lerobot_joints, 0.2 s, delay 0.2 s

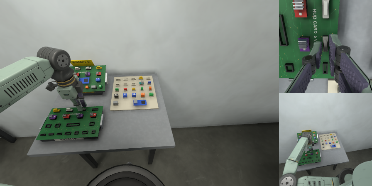R joints -76 106 86 111 74 88 -114, 656 148 67, 0 0 -100, 98 -20 0, 12. Torso joints 619. Base. Camera 234 -21 529, 67 -18 -72, -26 -96 0
{"j1.pos": -76.4, "j2.pos": 105.7, "j3.pos": 86.2, "j4.pos": 111.3, "j5.pos": 74.1, "j6.pos": 87.7, "j7.pos": -113.7, "grip.pos": 10, "t1.pos": 618.8, "forward.pos": 0.0, "left.pos": 0.0, "turn_left.pos": 0.0}

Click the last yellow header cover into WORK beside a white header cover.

{"j1.pos": -70.6, "j2.pos": 107.9, "j3.pos": 85.1, "j4.pos": 110.8, "j5.pos": 71.7, "j6.pos": 88.1, "j7.pos": -119.2, "grip.pos": 10, "t1.pos": 618.8, "forward.pos": -0.1, "left.pos": 0.2, "turn_left.pos": 0.0}
